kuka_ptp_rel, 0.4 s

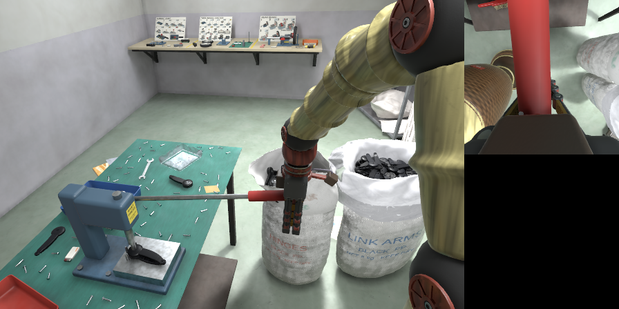R joints 48 0 19 116 1 44 -68, 320 -320 950, 1 0 -100, 34 -94 0, 18. Torso joints 141. Base. Camera 123 233 1532, 48 -70 -53, -84 -55 -4

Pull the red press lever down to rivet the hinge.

PTP_REL {A1 -0.17, A2 -1.56, A3 -2.06, A4 -1.03, A5 0.67, A6 4.02, A7 -0.30}
GRIP(17.5)
